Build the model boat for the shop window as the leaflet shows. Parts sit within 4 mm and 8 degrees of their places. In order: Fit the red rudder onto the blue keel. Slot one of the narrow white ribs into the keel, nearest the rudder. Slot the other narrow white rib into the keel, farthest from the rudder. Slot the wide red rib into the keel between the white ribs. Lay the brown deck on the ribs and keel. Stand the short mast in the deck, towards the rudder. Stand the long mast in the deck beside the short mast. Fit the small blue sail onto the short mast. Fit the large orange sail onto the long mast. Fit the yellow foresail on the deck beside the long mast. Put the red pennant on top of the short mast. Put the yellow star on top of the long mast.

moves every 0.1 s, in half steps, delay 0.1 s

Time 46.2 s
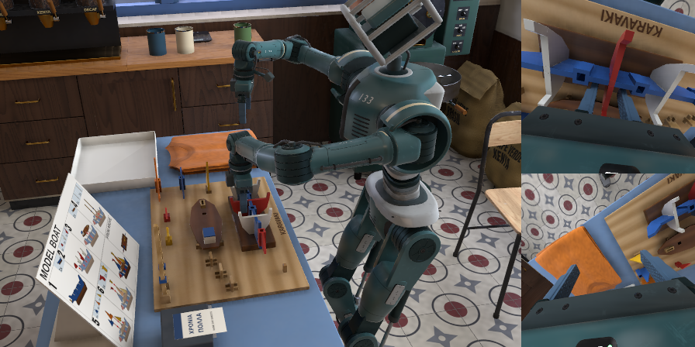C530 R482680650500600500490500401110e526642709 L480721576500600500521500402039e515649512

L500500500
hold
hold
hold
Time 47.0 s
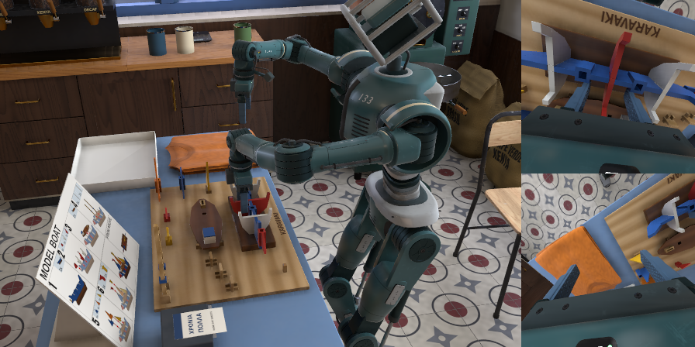C530 R482680650500600500490500401110e526642709 L480718576500600500521500402060e515648512

L485430485
L465446461
L447474441
L434502428
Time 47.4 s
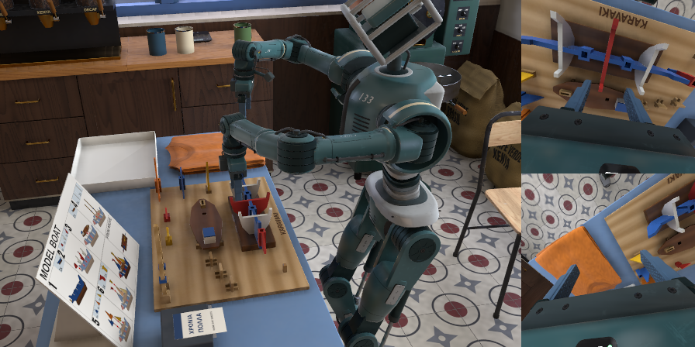C530 R482680650500600500490500401110e526642709 L475705571500600500521500402060e516640509

L432524426500502500500
L437534431
L448546444
L463560459
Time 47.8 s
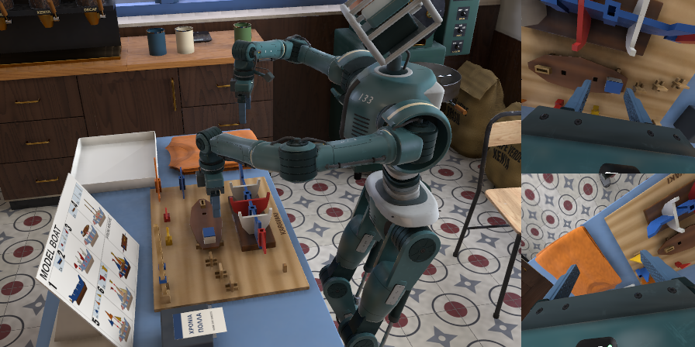C530 R482680650500600500490500401110e526642709 L461710555500600500520500402060e517644506

L480558478
L491544491
L498526498
L500510500500500500500
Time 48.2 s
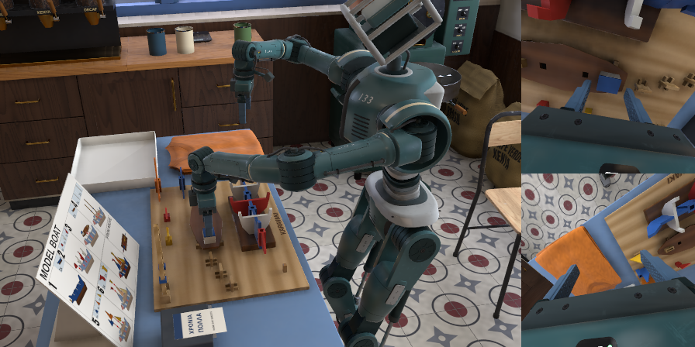C530 R482680650500600500490500401110e526642709 L457720551500600500520500402060e516651508

L500502500
hold
hold
L500508500
L500516500
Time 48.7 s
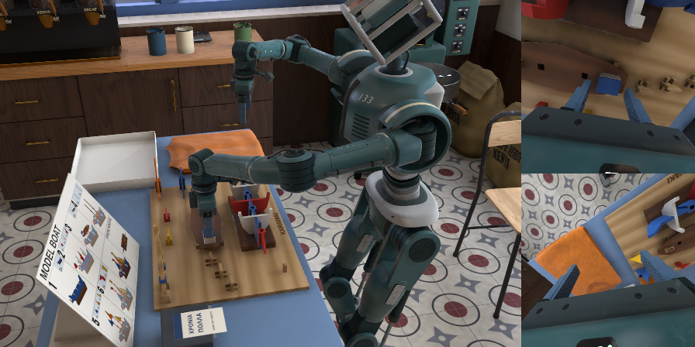C530 R482680650500600500490500401110e526642709 L457722551500600500520500402060e516651508

L500526500
L500532500
L502530500
L500520500
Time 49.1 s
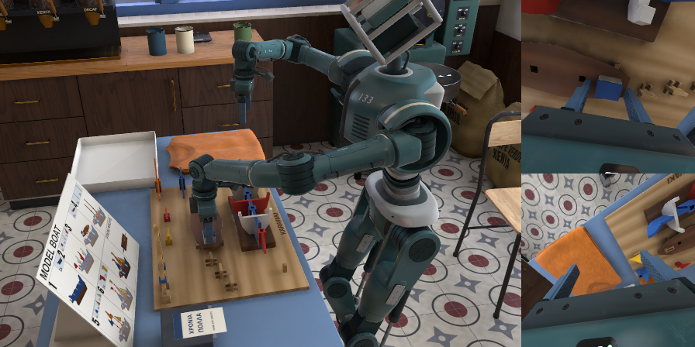C530 R482680650500600500490500401110e526642709 L457727551500600500520500402060e516654509

L500510500
hold
hold
hold
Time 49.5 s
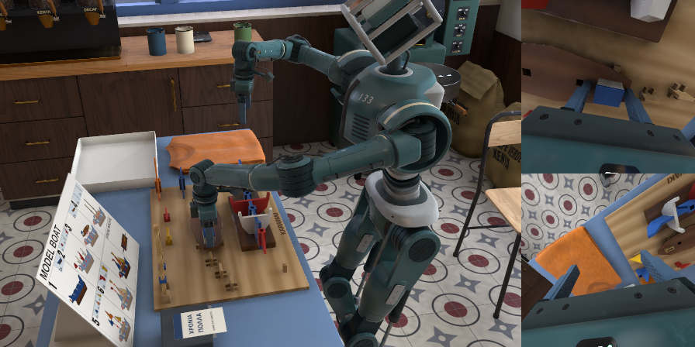C530 R482680650500600500490500401110e526642709 L457730551500600500520500402060e516656509

L500500500500498500460
L500500500500498500460
L500500500500500500460
L500500500500502500460
L500500500500500500490
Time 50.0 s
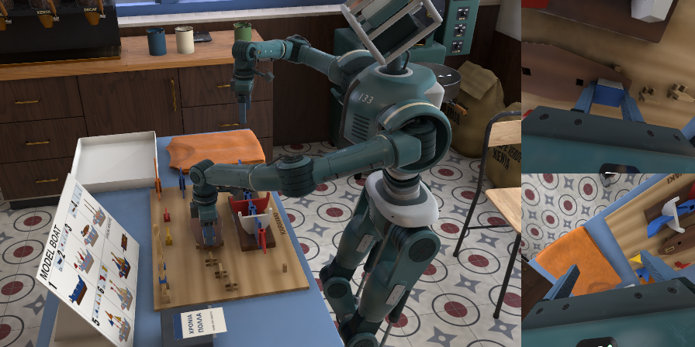C530 R482680650500600500490500401110e526642709 L457730551500600500521500402042e516656509

L500500502500500500490
L500494502500500500490
L500486500
L500470500
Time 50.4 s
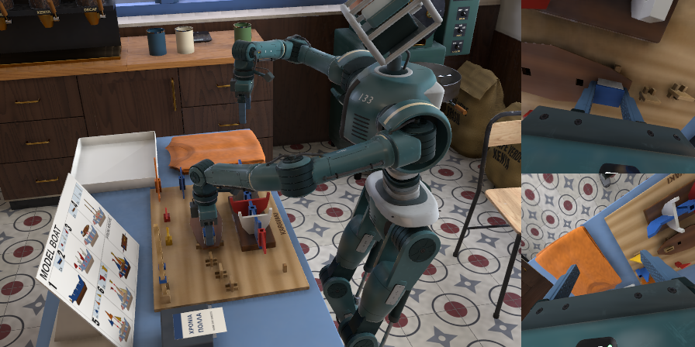C530 R482680650500600500490500401110e526642709 L457730551500600500520500402042e516656509

L500452500
L500432498
L500416498
L510410501
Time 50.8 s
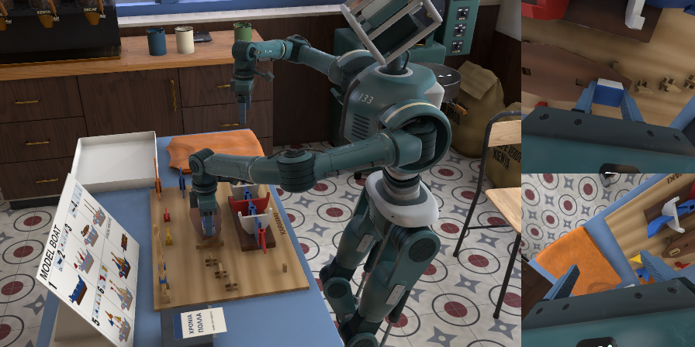C530 R482680650500600500490500401110e526642709 L457720551500600500520500402042e516650507

L530414504502500500500
L554432506
L578458508e524464454
L591480511
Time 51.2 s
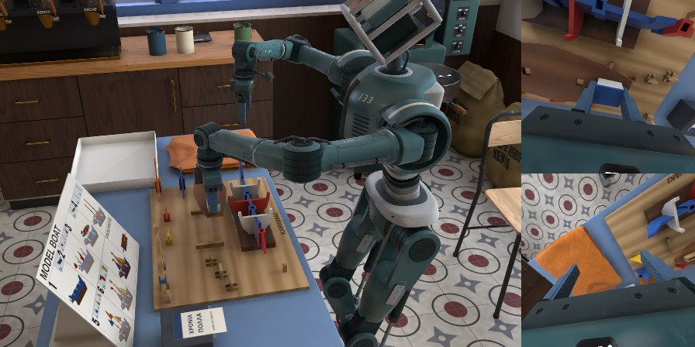C530 R482680650500600500490500401110e526642709 L463702551499600501520501402042e519641500

L595492514
L587504513
L573520510
L552528506
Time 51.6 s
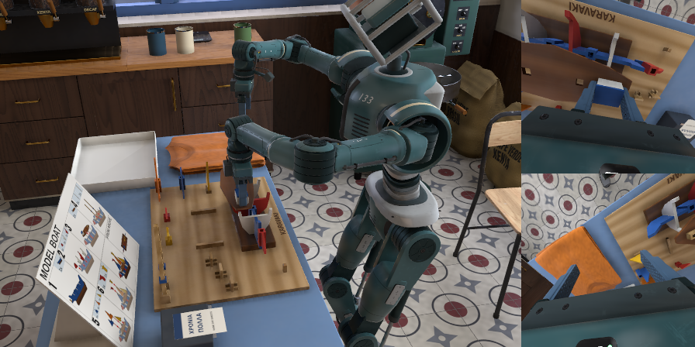C530 R482680650500600500490500401110e526642709 L483699554499600500520501402042e525637491

L526528504
L508520503
hold
L500502500502500500500
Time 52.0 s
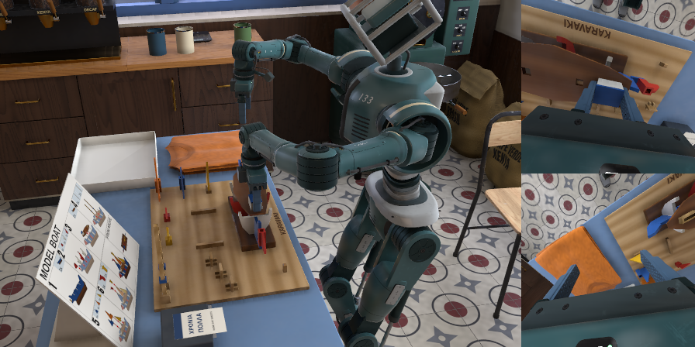C530 R482680650500600500490500401110e526642709 L490705555500600500520500402042e526639489

hold
hold
L500502500
L500506500
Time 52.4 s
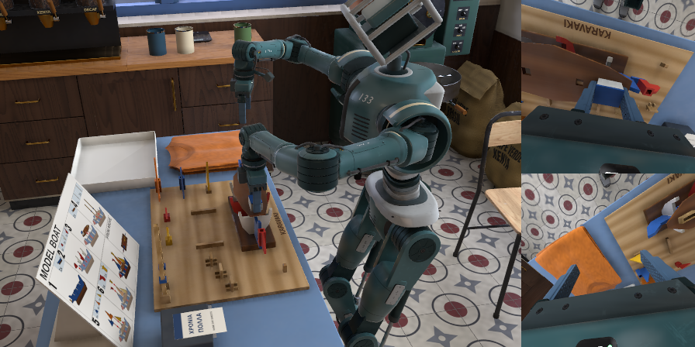C530 R482680650500600500490500401110e526642709 L490705555500600501520501402042e526639489

L500510500
L500510500
L500510500
L500508500
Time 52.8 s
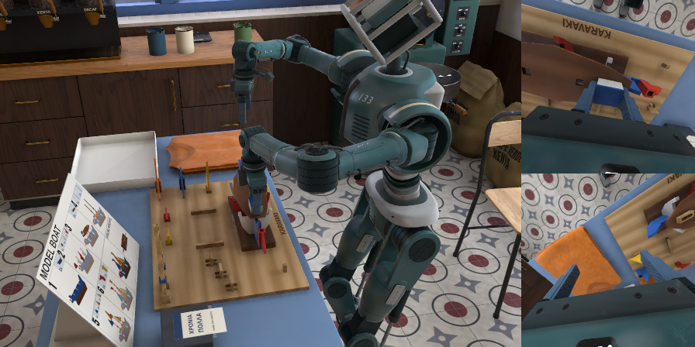C530 R482680650500600500490500401110e526642709 L490707555500600501520501402042e526640489

L500508500
L502510502
L502510502
L500510500
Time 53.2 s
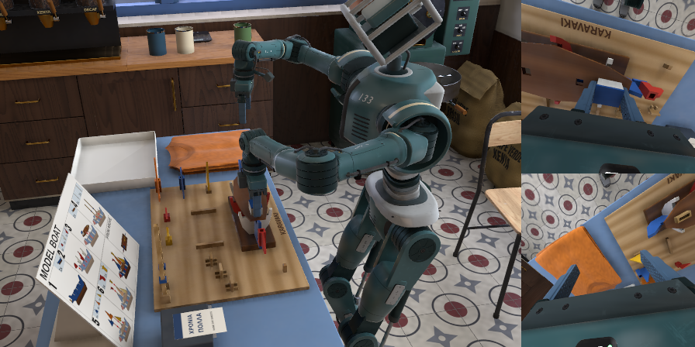C530 R482680650500600500490500401110e526642709 L491709555500600501520501402042e526642489

L500510500
L500510500
L500508500
L500508500
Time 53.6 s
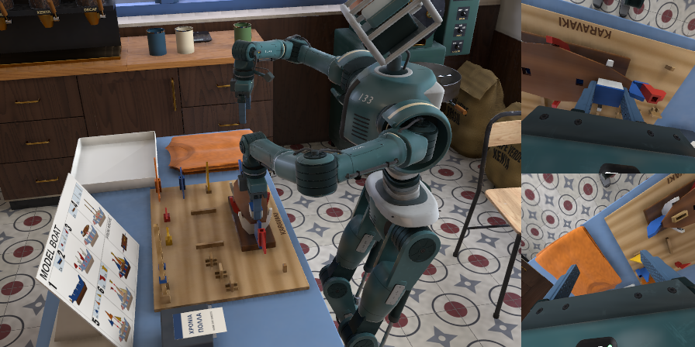C530 R482680650500600500490500401110e526642709 L491712555500600501520501402042e525643489

L500506500
L500504500
hold
hold
